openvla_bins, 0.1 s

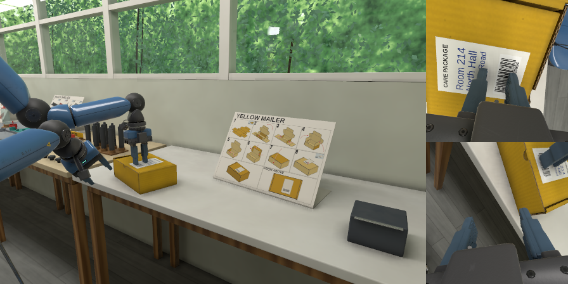R -369 100 871, 15 53 83, 72 -64 28, 60. L -284 72 1053, 4 98 19, -77 15 -63, 28. Base. Camera 405, 1 -97 -23

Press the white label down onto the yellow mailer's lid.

128 128 128 128 128 128 164 125 113 128 130 128 126 162 128 128 128
